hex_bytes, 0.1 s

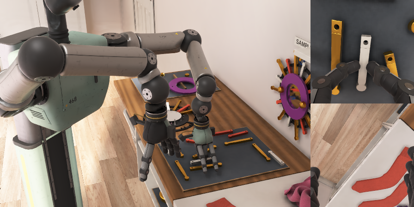R -19 671 994, 0 100 0, 56 0 83, 126, tips 0 -75 145, 23 74 147, 0 74 147, -23 74 147. L 147 913 1369, 1 100 -3, -26 3 96, 7, tips 0 15 144, 23 -96 135, 0 -10 146, -23 -96 135. Base. Camera 939, -2 43 90, 100 4 0

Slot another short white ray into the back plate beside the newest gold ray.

8008008008008008000008008008008008008008008008008008008007ED83D786800800800FFF80080080080081A80B80080080080081280A800800800
